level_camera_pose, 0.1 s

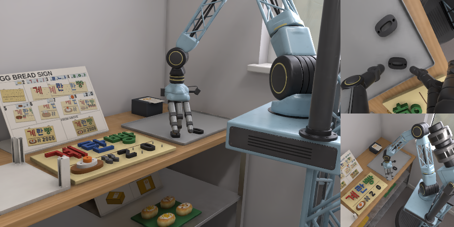R 34 436 1504, 0 100 0, 22 0 -98, 66, tips 0 -46 176, 30 125 157, 0 44 178, -30 125 157. Camera 490, 1 25 97, 100 -3 0
R508609626500600500522500402066t500500500i500500500m500500500r500500500

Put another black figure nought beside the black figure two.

R509613626500600499521499402067
